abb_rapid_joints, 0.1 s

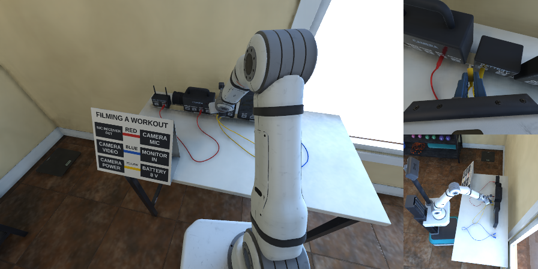R joints -10 32 111 112 0 -116, 683 115 936, 60 11 -79, 23 -97 4, 11. Torso joints 491. Base. Camera 2 155 1520, 66 4 -75, 6 -100 0
MoveAbsJ [-10.5,31.6,110.8,112.3,-0.1,-115.8], vmax, fine, tool0;
g_MoveTo 10.5;
Set_torso [491.4];
Set_base [0.0,0.0,0.0];

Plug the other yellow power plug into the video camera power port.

MoveAbsJ [-17.8,34.1,104.0,130.7,-11.8,-120.9], vmax, fine, tool0;
g_MoveTo 0.4;
Set_base [0.2,0.0,0.0];
